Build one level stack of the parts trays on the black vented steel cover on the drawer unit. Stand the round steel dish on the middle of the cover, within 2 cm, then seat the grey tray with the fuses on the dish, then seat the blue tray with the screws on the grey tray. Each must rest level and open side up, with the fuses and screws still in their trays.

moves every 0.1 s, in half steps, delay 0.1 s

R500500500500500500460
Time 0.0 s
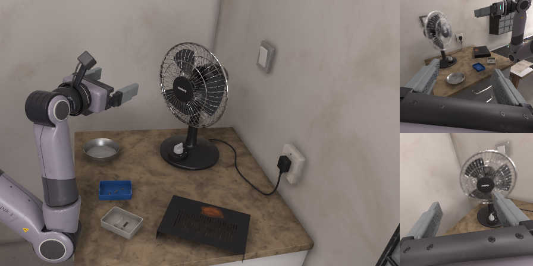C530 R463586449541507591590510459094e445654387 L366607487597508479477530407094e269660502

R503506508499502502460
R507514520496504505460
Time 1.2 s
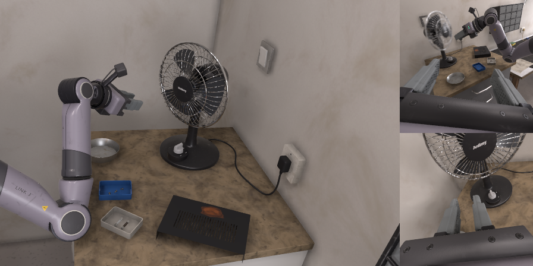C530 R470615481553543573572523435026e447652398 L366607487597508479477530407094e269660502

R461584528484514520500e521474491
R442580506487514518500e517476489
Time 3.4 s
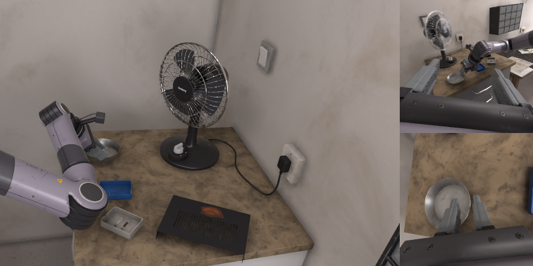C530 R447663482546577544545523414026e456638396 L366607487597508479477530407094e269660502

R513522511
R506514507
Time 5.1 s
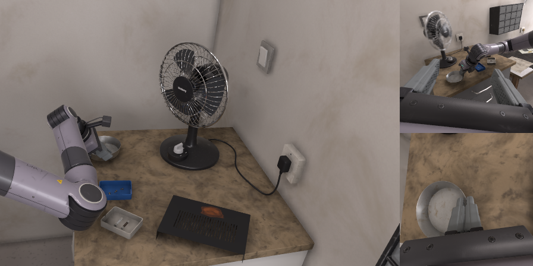C530 R451665484547577543542523412005e456639397 L366607487597508479477530407094e269660502

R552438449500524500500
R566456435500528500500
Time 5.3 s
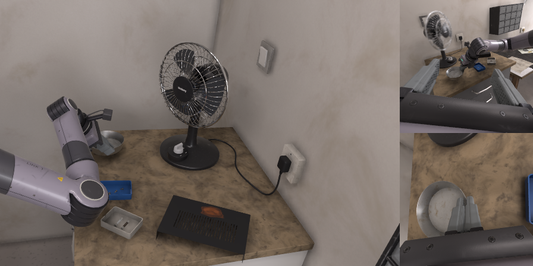C530 R454657481550577540537523410005e457636397 L366607487597508479477530407094e269660502

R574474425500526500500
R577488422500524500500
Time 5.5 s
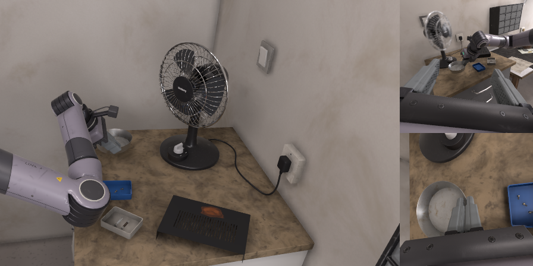C530 R461652475554577535527523407005e459632392 L366607487597508479477530407094e269660502

R577496422501522498500
R577498422501520498500
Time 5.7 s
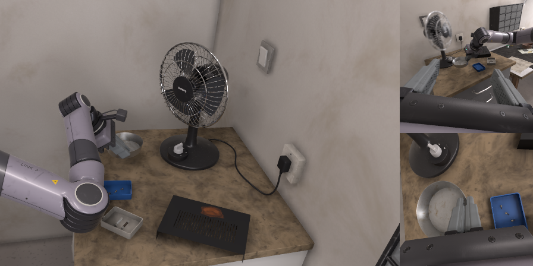C530 R469651466556577530519523405005e460628384 L366607487597508479477530407094e269660502

R575498422500520500500
R575498422500522500500
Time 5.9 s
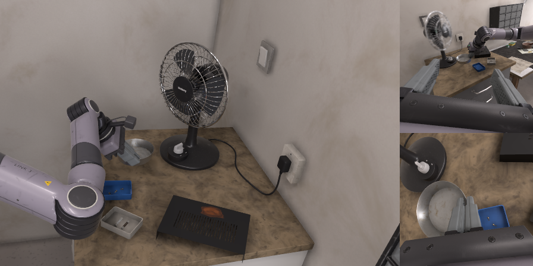C530 R477651458559577525512523403005e460622375 L366607487597508479477530407094e269660502

R574498423500522500500
R577498422500520500500
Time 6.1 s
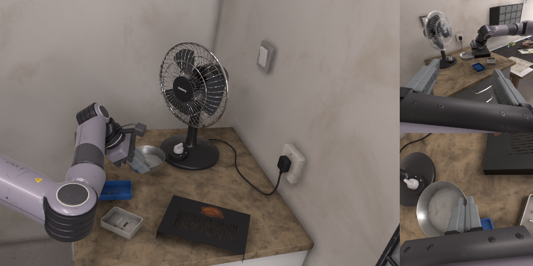C530 R485651450561577521504523403005e459614367 L366607487597508479477530407094e269660502

R575498422501520498500
R575498422501520498500
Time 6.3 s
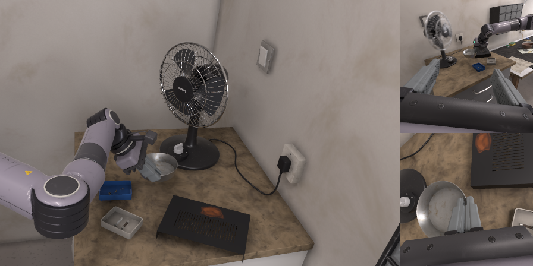C530 R494651442562577516497523403005e457605361 L366607487597508479477530407094e269660502

R575496422500520500500
R575496422500520500500e482460480
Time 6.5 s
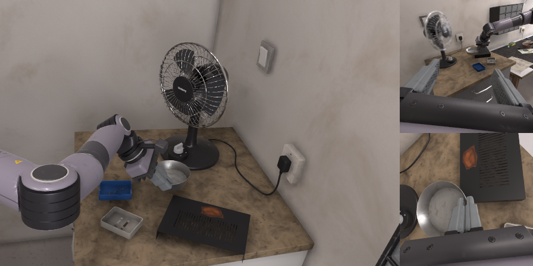C530 R502651434563577511489523403005e455597357 L366607487597508479477530407094e269660502

R572498423500520500500e487478484
R566500429500520500500e491484490
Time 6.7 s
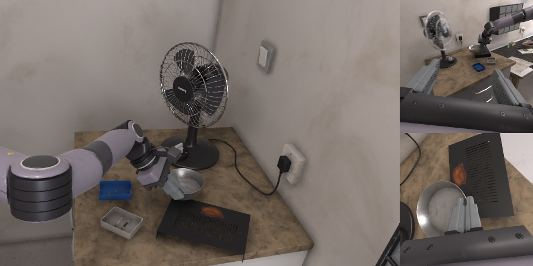C530 R510651426564577507482523404005e453593355 L366607487597508479477530407094e269660502

R558502439499518497500
R547504450499514497500
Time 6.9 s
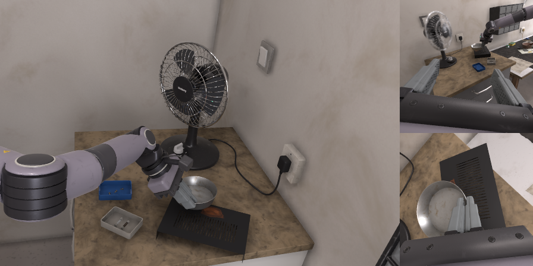C530 R517651418564577502475523406005e452591354 L366607487597508479477530407094e269660502

R533504463500508500500
R519504477500506500500
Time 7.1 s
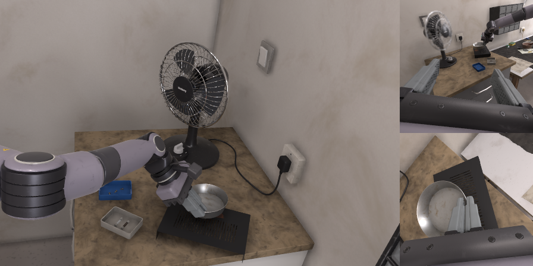C530 R523652413564577498470523407005e451590354 L366607487597508479477530407094e269660502

R508502490
hold
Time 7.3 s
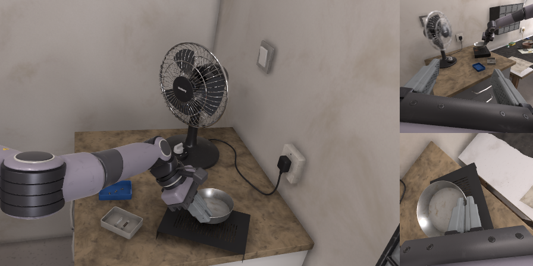C530 R525652410564577497468523408005e451590354 L366607487597508479477530407094e269660502

R500500500
hold
R498502499
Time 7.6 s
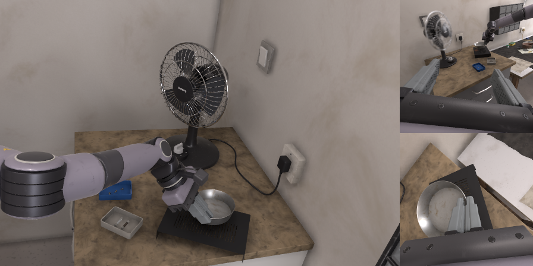C530 R525652410564577496468523408005e451590354 L366607487597508479477530407094e269660502

R491512496501500503500
R481522493502500507500
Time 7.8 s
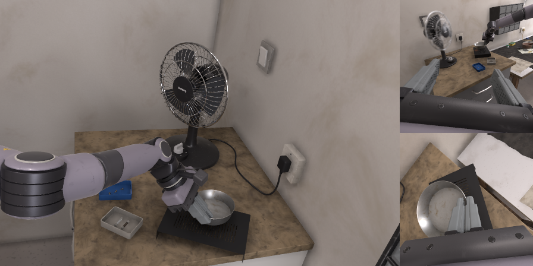C530 R525653410564577497468523408005e451590354 L366607487597508479477530407094e269660502

R481528495502500507500
R486528497502500505500
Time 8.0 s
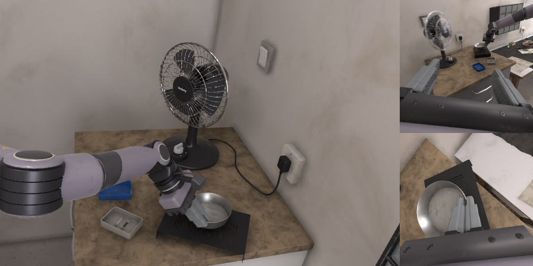C530 R523655409562579497467522408005e451589353 L366607487597508479477530407094e269660502

R494522498
R498514499
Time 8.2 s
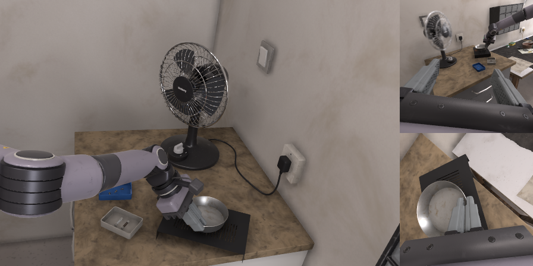C530 R522658408561580497467523408005e451589353 L366607487597508479477530407094e269660502

hold
hold
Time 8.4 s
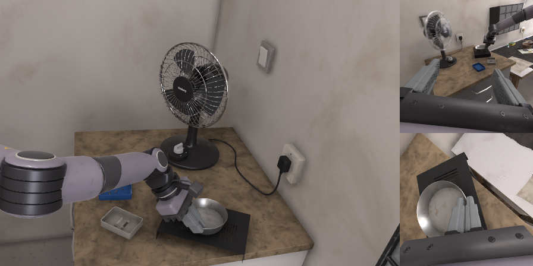C530 R522660408561580498467523408005e451590353 L366607487597508479477530407094e269660502

hold
R500500500500500500519
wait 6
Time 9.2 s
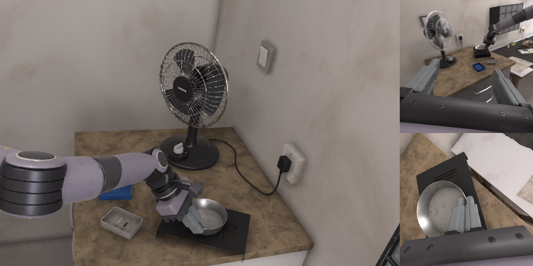C530 R522660408560580497467522408005e451590354 L366607487597508479477530407094e269660502

hold
hold
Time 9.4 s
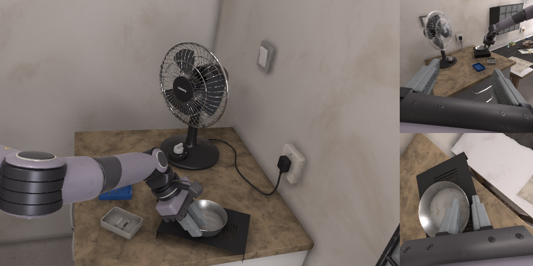C530 R522660408560580497467522408024e451590354 L366607487597508479477530407094e269660502

hold
R496492500
R491478501
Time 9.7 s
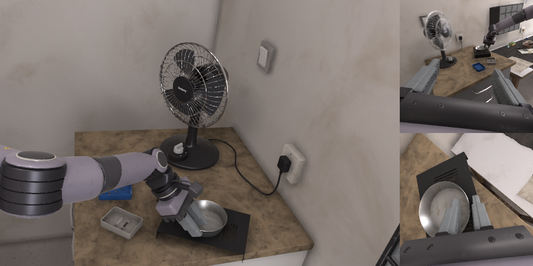C530 R522660408561580497467522408024e451590354 L366607487597508479477530407094e269660502

R485464501
R478454500
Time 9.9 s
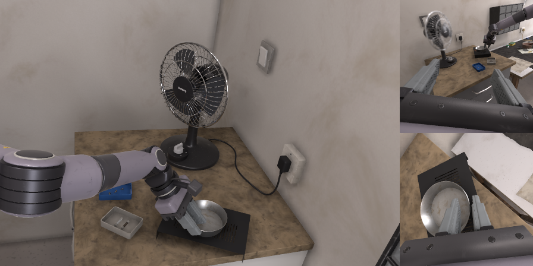C530 R521658408561580498467523408024e451589353 L366607487597508479477530407094e269660502

R461454507497500501540
R435462518495500502540
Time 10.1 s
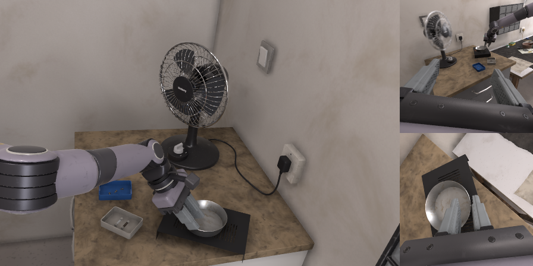C530 R519653408561580497467523408024e449586352 L366607487597508479477530407094e269660502

R413478525492502503540
R401494530491504507540
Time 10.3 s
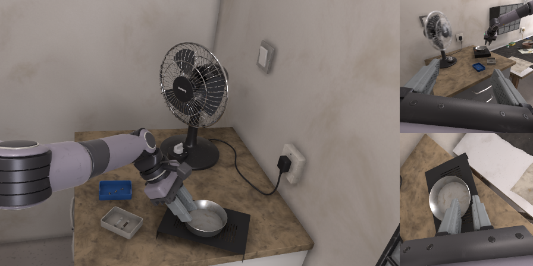C530 R512649410560580496467521408024e447583351 L366607487597508479477530407094e269660502

R395504533488504508540
R395510535488504508539
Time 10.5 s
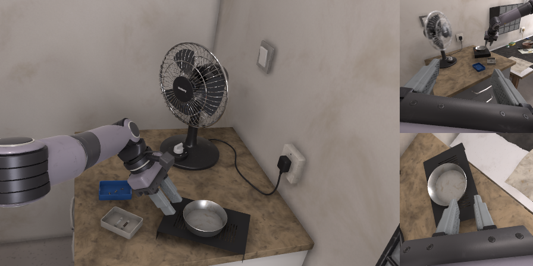C530 R502647413559581493465517408045e447583351 L366607487597508479477530407094e269660502

R397512534489504506500
R398514532488504508500
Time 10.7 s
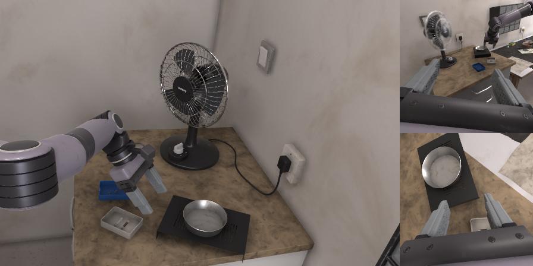C530 R491648416557582489464512408076e450586353 L366607487597508479477530407094e269660502

R411520526488504508500
R431530519489502506500
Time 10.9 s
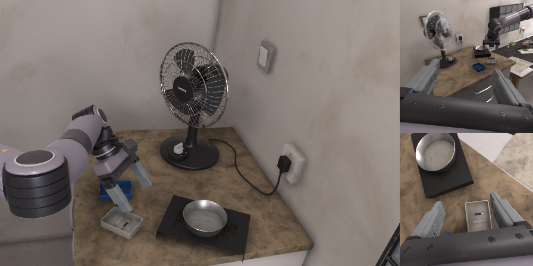C530 R480649419555582485462508408084e454593356 L366607487597508479477530407094e269660502

R455534511492502505500
R481532505494502504500
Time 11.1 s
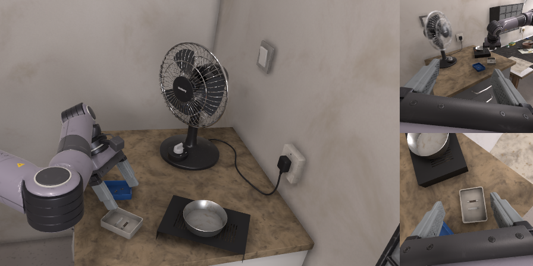C530 R472652421553583481462503408084e457604361 L366607487597508479477530407094e269660502

R496522500
hold
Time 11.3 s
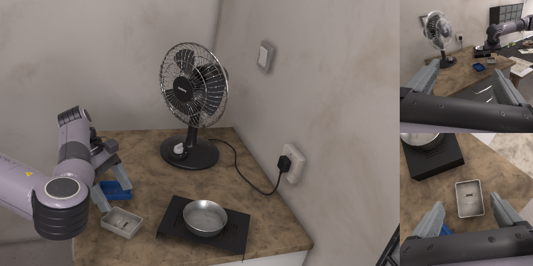C530 R470655422552583479461501408084e458610363 L366607487597508479477530407094e269660502

R501502498498500499500
hold
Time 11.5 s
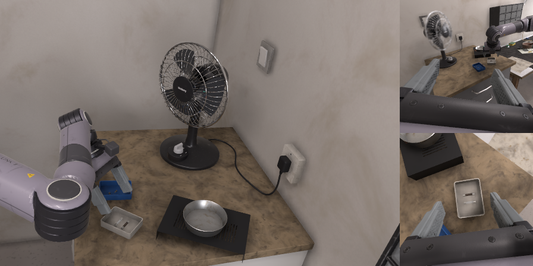C530 R470656422551583478461500408084e458610363 L366607487597508479477530407094e269660502

hold
R503512497
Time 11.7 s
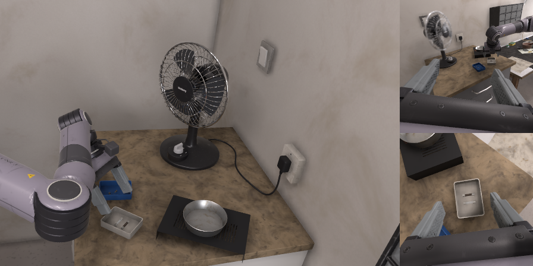C530 R470656422552583478461500408084e458611363 L366607487597508479477530407094e269660502

R508524495500502500500
R514536490500504500500
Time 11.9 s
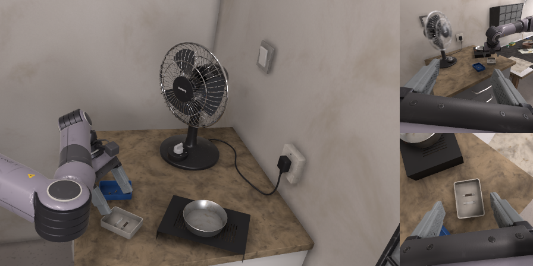C530 R470657421552583478461500408084e458610363 L366607487597508479477530407094e269660502

R518544487
R518546487502502501500
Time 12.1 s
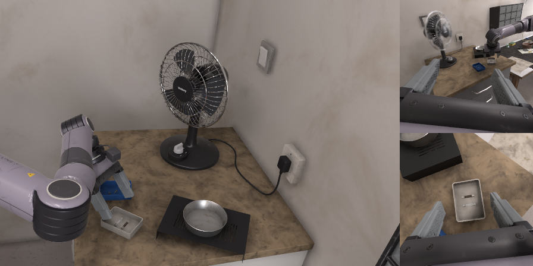C530 R472661421551583477459500409084e457610362 L366607487597508479477530407094e269660502

R514540490
R511530494500500500500
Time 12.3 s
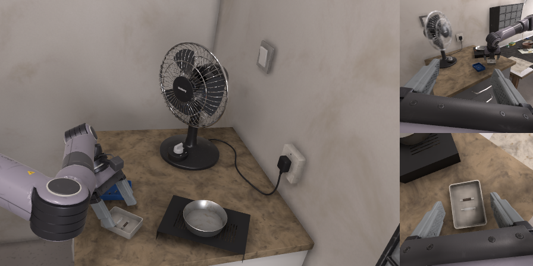C530 R473666419551583477459500409084e457608362 L366607487597508479477530407094e269660502

R508518497
R503510499
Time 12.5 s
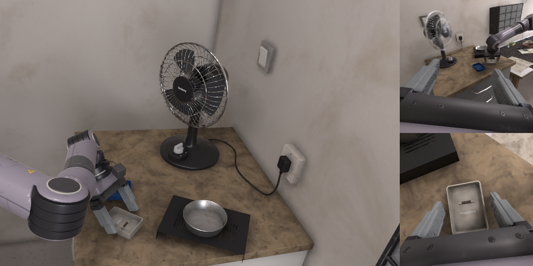C530 R475669419551583477458500409084e457608361 L366607487597508479477530407094e269660502

hold
hold
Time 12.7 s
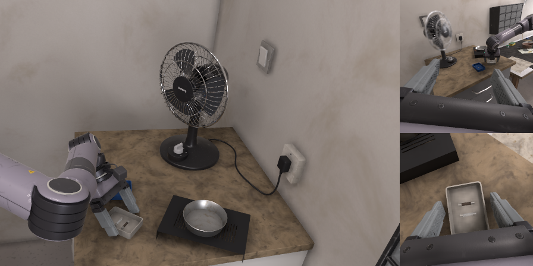C530 R475670418551583477459500409084e457608361 L366607487597508479477530407094e269660502

R500500500500500500470
hold
hold
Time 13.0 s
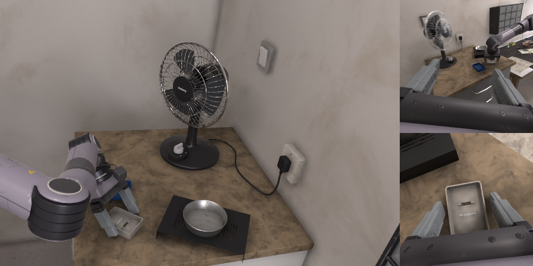C530 R475670418551583477459500409084e457608361 L366607487597508479477530407094e269660502

hold
hold
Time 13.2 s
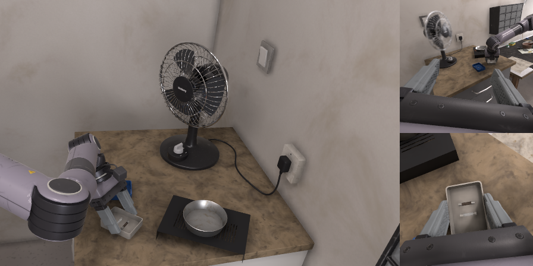C530 R475670418551583477459500409063e457608361 L366607487597508479477530407094e269660502

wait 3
R499482502500498500500
R504460501500496500500
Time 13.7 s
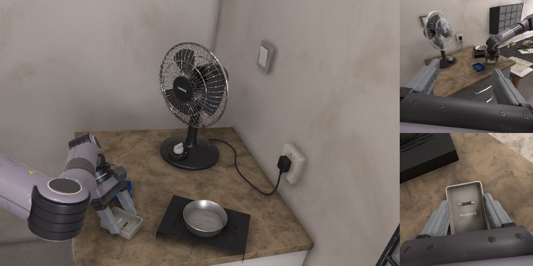C530 R475671418551583477459500409063e457608361 L366607487597508479477530407094e269660502

R518436503500490500500
R537422504500486500500
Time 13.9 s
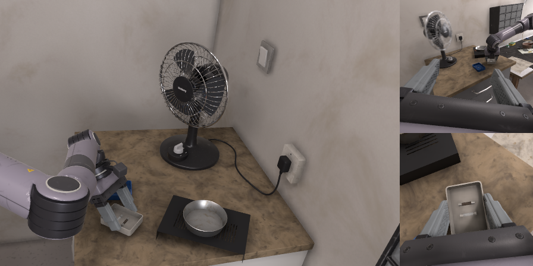C530 R475667419551583478460500408063e457606361 L366607487597508479477530407094e269660502

R567430504500484500500
R590446505500484500500
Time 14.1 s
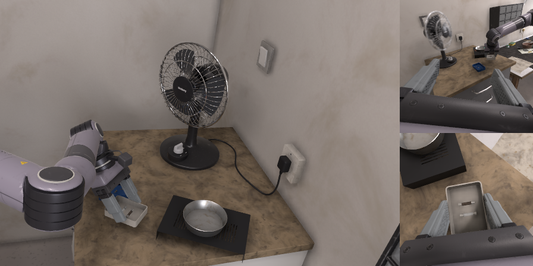C530 R479659419552583480465500406063e456599359 L366607487597508479477530407094e269660502

R606470504500484500500
R610486504501484498500
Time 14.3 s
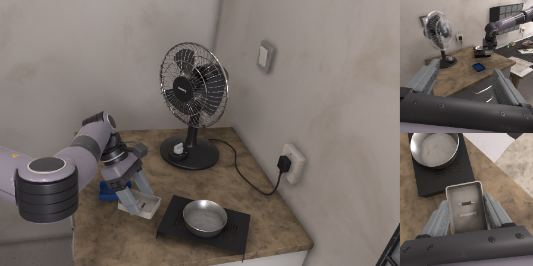C530 R488653419553583483470499405063e455595358 L366607487597508479477530407094e269660502

R610496504501486498500
R604502503501486498500
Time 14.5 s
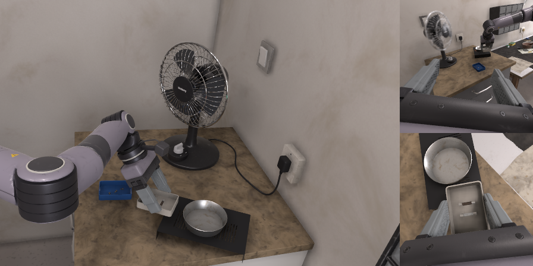C530 R500651420554583486476499403063e455596358 L366607487597508479477530407094e269660502

R591506503501488498500
R574506503501490498500
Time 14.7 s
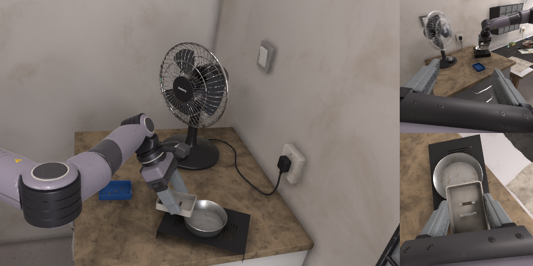C530 R511651421554583489480500402063e456600359 L366607487597508479477530407094e269660502

R552506503
R533506502501496498500
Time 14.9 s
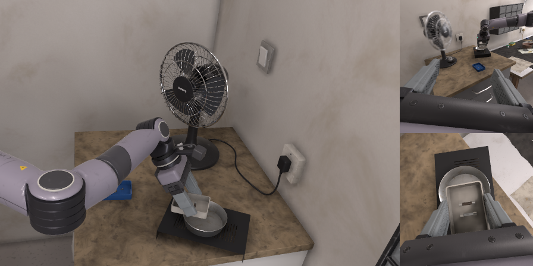C530 R519651421555583491484500401063e457605361 L366607487597508479477530407094e269660502

R515504501
R504502500
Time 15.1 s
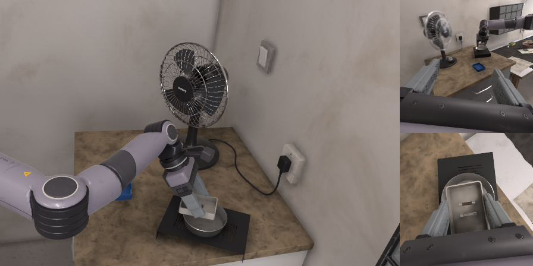C530 R523652421555583492486500401063e457608362 L366607487597508479477530407094e269660502

hold
hold
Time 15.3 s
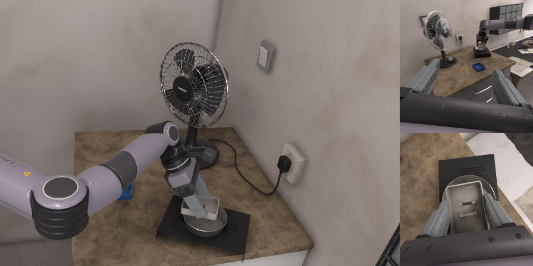C530 R524652421556583493486501401063e457608362 L366607487597508479477530407094e269660502

hold
R511504498
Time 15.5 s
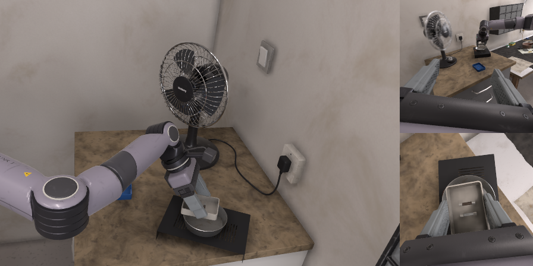C530 R524652421556583493486501401063e457608362 L366607487597508479477530407094e269660502

R522508493
R521516495
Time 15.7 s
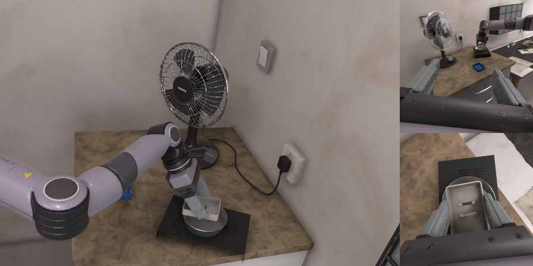C530 R525653421555583492486500401063e458609363 L366607487597508479477530407094e269660502

R512518496
R504516500
